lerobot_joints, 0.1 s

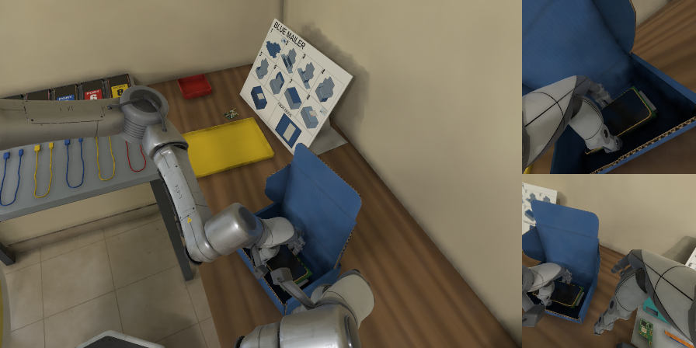R joints 40 72 -48 128 50 -54 79, 600 -231 189, -1 42 -91, 100 0 -1, 74, tips 9 -10 133, 16 112 134, 7 47 80, -11 44 71. L joints 70 22 -90 99 31 -84 105, 622 -61 40, 1 4 -100, -100 -7 -2, 71, tips 11 -4 134, 26 -91 136, 7 -91 135, -11 -46 61. Torso joints 712. Base. Camera 372 -407 795, 34 59 -74, 86 -50 -1
{"right_j1.pos": 40.0, "right_j2.pos": 72.5, "right_j3.pos": -47.6, "right_j4.pos": 128.4, "right_j5.pos": 50.2, "right_j6.pos": -53.9, "right_j7.pos": 78.6, "right_grip.pos": 71, "right_thumb_x.pos": 8.7, "right_thumb_y.pos": -10.2, "right_thumb_z.pos": 133.0, "right_index_x.pos": 16.0, "right_index_y.pos": 112.3, "right_index_z.pos": 134.0, "right_middle_x.pos": 6.6, "right_middle_y.pos": 46.9, "right_middle_z.pos": 80.3, "right_ring_x.pos": -10.7, "right_ring_y.pos": 43.6, "right_ring_z.pos": 71.1, "left_j1.pos": 69.7, "left_j2.pos": 21.6, "left_j3.pos": -90.0, "left_j4.pos": 99.0, "left_j5.pos": 30.9, "left_j6.pos": -84.4, "left_j7.pos": 104.8, "left_grip.pos": 69, "left_thumb_x.pos": 11.0, "left_thumb_y.pos": -4.0, "left_thumb_z.pos": 133.7, "left_index_x.pos": 25.9, "left_index_y.pos": -91.3, "left_index_z.pos": 135.6, "left_middle_x.pos": 7.4, "left_middle_y.pos": -91.3, "left_middle_z.pos": 134.7, "left_ring_x.pos": -10.7, "left_ring_y.pos": -46.4, "left_ring_z.pos": 60.7, "t1.pos": 712.2, "forward.pos": 0.0, "left.pos": 0.0, "turn_left.pos": 0.0}

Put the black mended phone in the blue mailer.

{"right_j1.pos": 40.0, "right_j2.pos": 72.5, "right_j3.pos": -47.6, "right_j4.pos": 128.4, "right_j5.pos": 50.3, "right_j6.pos": -53.9, "right_j7.pos": 78.6, "right_grip.pos": 71, "right_thumb_x.pos": 9.0, "right_thumb_y.pos": -10.3, "right_thumb_z.pos": 133.2, "right_index_x.pos": 16.3, "right_index_y.pos": 111.7, "right_index_z.pos": 134.3, "right_middle_x.pos": 6.6, "right_middle_y.pos": 46.9, "right_middle_z.pos": 80.1, "right_ring_x.pos": -10.7, "right_ring_y.pos": 43.6, "right_ring_z.pos": 70.5, "left_j1.pos": 69.7, "left_j2.pos": 21.6, "left_j3.pos": -90.0, "left_j4.pos": 98.9, "left_j5.pos": 31.1, "left_j6.pos": -84.3, "left_j7.pos": 104.6, "left_grip.pos": 83, "left_thumb_x.pos": 10.0, "left_thumb_y.pos": 2.5, "left_thumb_z.pos": 133.7, "left_index_x.pos": 25.9, "left_index_y.pos": -102.9, "left_index_z.pos": 135.6, "left_middle_x.pos": 6.9, "left_middle_y.pos": -103.4, "left_middle_z.pos": 135.3, "left_ring_x.pos": -10.7, "left_ring_y.pos": -45.4, "left_ring_z.pos": 64.7, "t1.pos": 712.1, "forward.pos": 0.0, "left.pos": 0.0, "turn_left.pos": 0.0}
